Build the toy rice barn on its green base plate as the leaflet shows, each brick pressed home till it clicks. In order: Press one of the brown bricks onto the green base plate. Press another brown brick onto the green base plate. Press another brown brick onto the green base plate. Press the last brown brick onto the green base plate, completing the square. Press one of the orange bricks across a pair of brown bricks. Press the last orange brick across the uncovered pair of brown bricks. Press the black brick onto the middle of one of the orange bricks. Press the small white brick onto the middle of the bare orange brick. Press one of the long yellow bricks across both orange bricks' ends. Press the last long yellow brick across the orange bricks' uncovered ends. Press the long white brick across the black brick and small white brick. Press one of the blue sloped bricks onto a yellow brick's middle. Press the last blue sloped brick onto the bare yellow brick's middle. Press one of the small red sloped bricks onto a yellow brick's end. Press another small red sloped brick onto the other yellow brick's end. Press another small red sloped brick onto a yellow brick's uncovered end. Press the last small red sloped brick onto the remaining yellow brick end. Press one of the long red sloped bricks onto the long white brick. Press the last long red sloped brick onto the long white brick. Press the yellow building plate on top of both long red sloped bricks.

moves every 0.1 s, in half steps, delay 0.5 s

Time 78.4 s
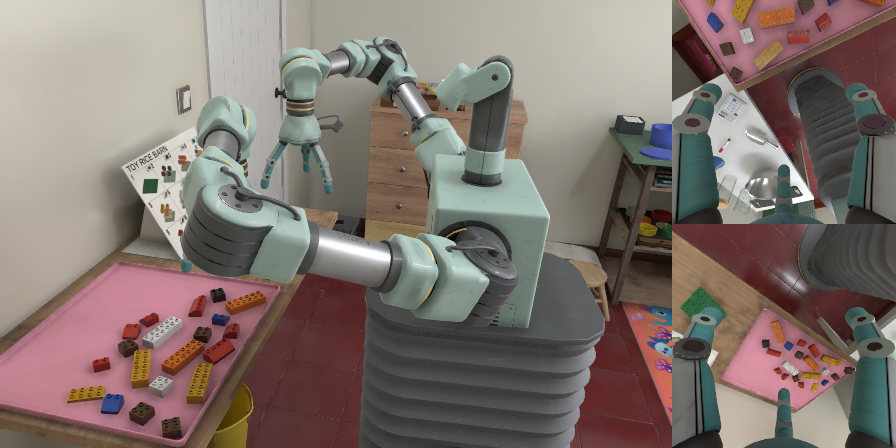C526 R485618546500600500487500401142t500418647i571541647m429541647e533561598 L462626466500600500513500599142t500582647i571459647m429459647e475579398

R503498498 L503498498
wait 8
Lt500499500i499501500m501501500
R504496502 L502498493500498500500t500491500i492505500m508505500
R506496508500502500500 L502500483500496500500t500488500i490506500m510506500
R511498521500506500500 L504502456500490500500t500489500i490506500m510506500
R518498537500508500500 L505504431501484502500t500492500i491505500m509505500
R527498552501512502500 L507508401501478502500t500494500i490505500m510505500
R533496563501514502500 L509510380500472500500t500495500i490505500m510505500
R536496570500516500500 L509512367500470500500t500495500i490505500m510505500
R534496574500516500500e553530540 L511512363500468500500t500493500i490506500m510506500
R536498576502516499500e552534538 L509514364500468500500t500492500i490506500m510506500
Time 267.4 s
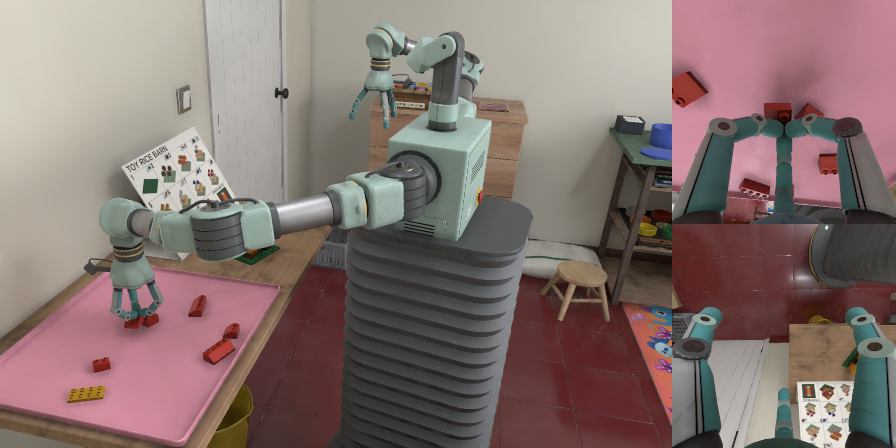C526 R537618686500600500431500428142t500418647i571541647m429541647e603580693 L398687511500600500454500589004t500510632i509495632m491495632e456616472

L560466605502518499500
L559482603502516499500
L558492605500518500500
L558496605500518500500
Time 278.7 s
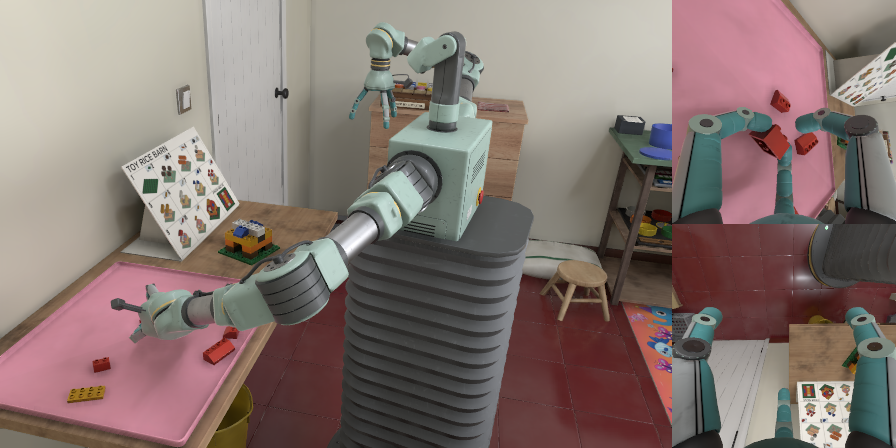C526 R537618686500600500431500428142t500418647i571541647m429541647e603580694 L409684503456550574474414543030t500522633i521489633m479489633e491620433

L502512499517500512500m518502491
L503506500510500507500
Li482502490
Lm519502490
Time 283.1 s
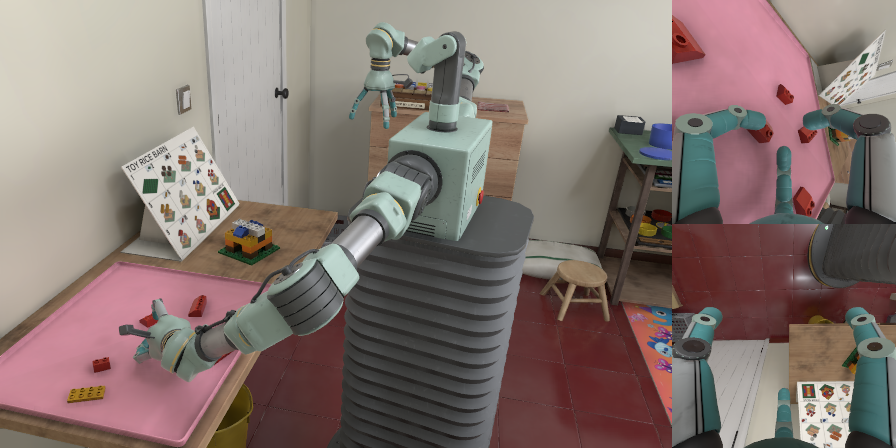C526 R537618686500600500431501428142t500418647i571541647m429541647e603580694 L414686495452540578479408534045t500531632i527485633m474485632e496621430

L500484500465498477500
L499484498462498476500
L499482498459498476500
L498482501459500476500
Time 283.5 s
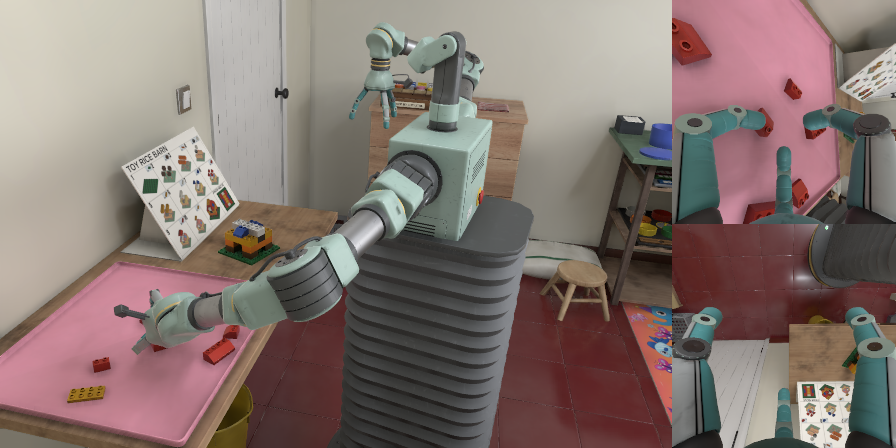C526 R537618686500600500431500428142t500418647i571541647m429541647e603580694 L414684495459560569469420551045t500531632i527485633m473485632e496616430

L497480500458500474500
L498480501459498473500e440522543
L498482501459498473500e437514549
L501482502461500475500
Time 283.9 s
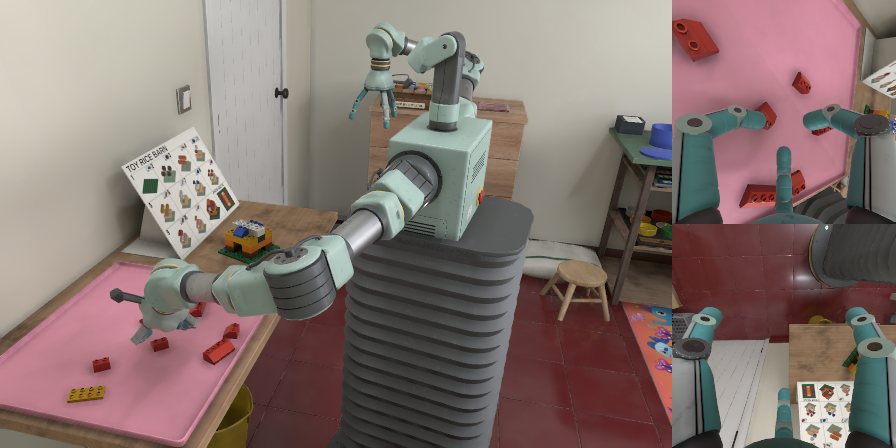C526 R537618686500600500431500428142t500418647i571541647m429541647e603580694 L414682495467577555460436566045t500531632i527485633m473485632e493617431

L501482502461500475500
L502484503463500478500
L501486504468500482500
L502488503476500485500
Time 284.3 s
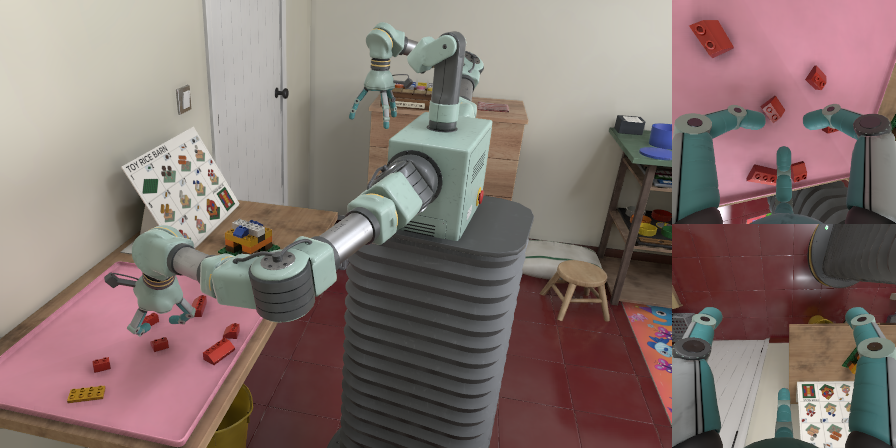C526 R537618686500600500431500428142t500418647i571541647m429541647e603580694 L414680495479592535452460578045t500531632i527485633m473485632e485621437

L501492502484500489500
L502494499
L502496499496500498500
hold
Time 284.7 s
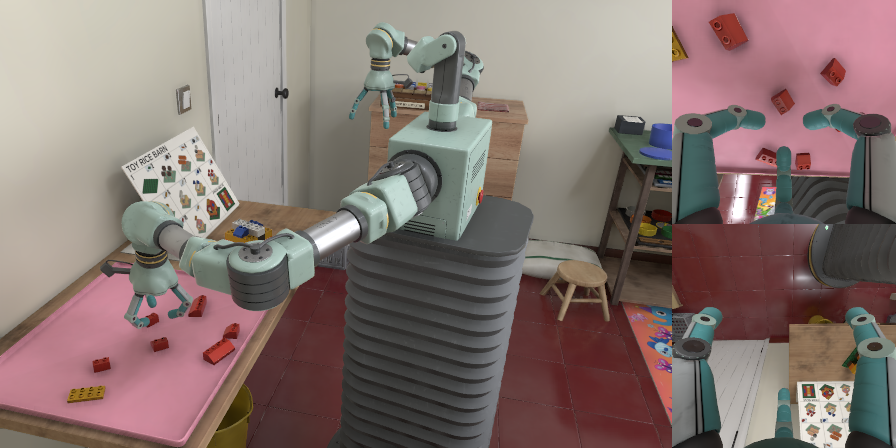C526 R537618686500600500431500428142t500418647i571541647m429541647e603580694 L414677494493599512448486584045t500531632i527485633m473485632e475621445

hold
hold
L503498500
hold
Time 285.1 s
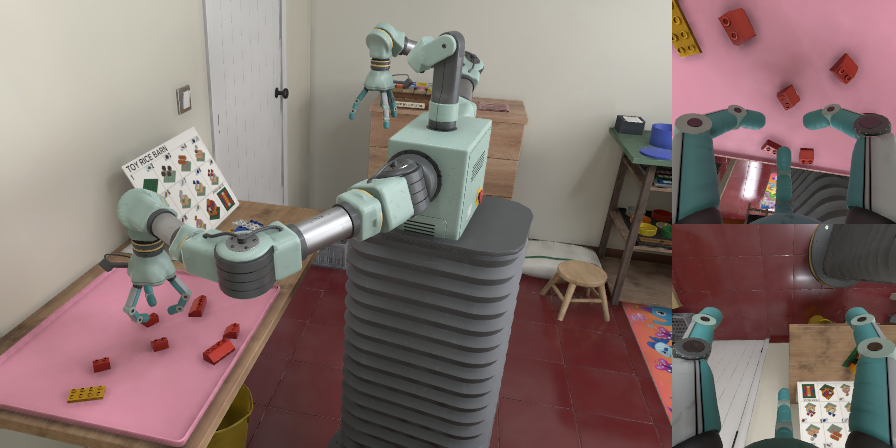C526 R537618686500600500431500428142t500418647i571541647m429541647e603580694 L414676495500600501448499585045t500531632i527485633m473485632e470620451

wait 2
Lt500496500i496502500m504502500
L502496499500498500500t500489500i489506500m510506500
L503496500500494500500
L503496500500488500500t500489500i490505500m510506500
L504498502500480500500t500496497i493504495m506504496
L505498504500470500500t500501500i497502500m502501500
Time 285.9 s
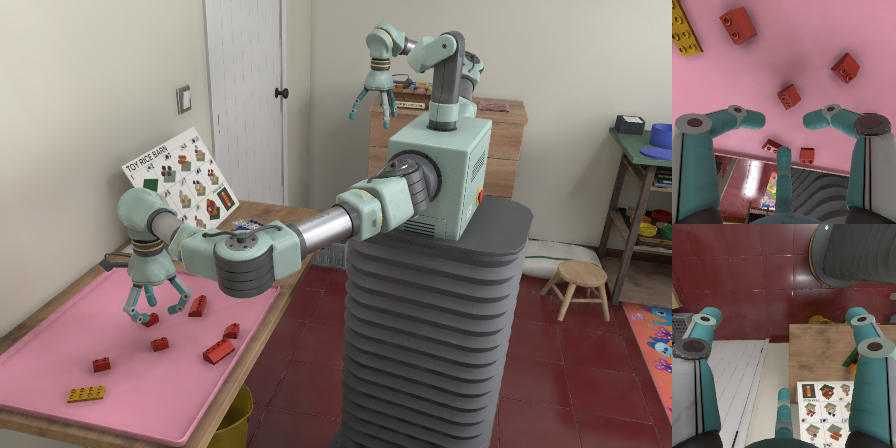C526 R537618686500600500431500428142t500418647i571541647m429541647e603580694 L414676495500600500448500585045t500531632i527485633m473485632e470620451

L505500504500464500500t500500501m501501501
L505504504500462500500t500499502
L505512504500460500500i499500500m500500501
L505524504500460500500t500492496i489506493m511506493
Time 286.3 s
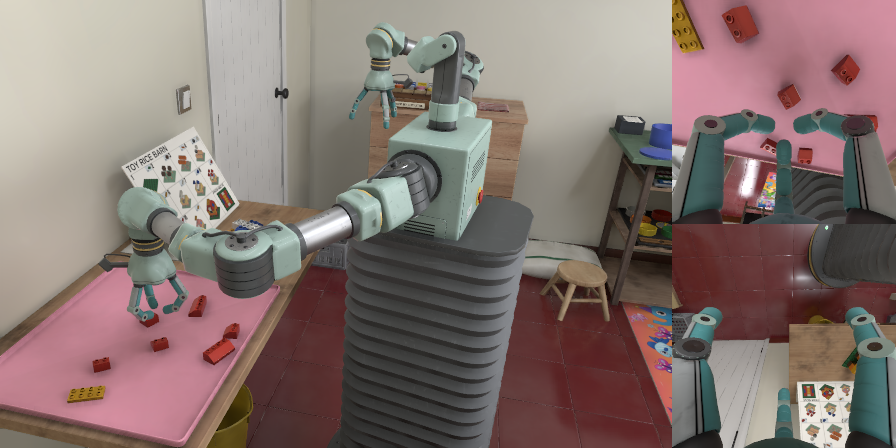C526 R537618686500600500431500428142t500418647i571541647m429541647e603580694 L414676495500600500444500583021t500519632i516491633m484491632e470620451

L505534504500462500500t500499500i499500500m501500500
L505542504500470500500t500500501i502499501
L504540502500476500500
L504534502t500501501
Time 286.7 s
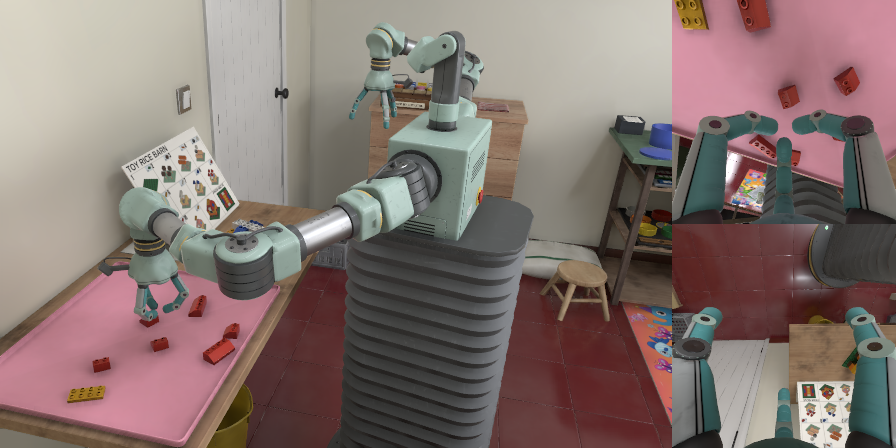C526 R537618686500600500431500428142t500418647i571541647m429541647e603580694 L415676495500600500428500570018t500518633i514492633m485492633e470621451

L503526500500492500500
L503514500
L502508499
hold
